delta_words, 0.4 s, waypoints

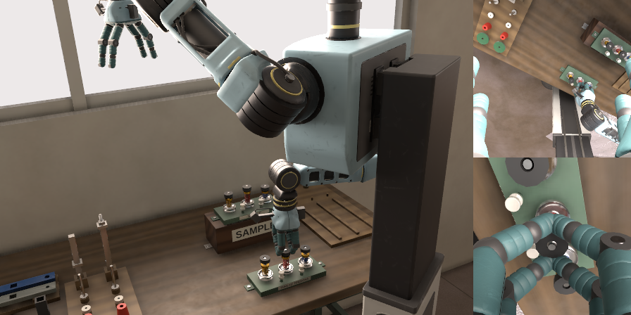R 95 692 1029, 0 100 -1, -16 1 99, 0, tips 19 -3 130, 19 3 130, -19 3 130, -19 -3 130. L -274 171 1112, 0 100 0, 60 0 80, 112, tips 19 66 131, 19 -66 131, -19 -66 131, -19 66 131. Base. Camera 777, -2 37 93, 100 5 0

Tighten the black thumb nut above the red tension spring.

R right 1 up 1 cw 10 open 18t499487502i500516502m500514501r500486501 L right 0 tipaway 0 B500500500
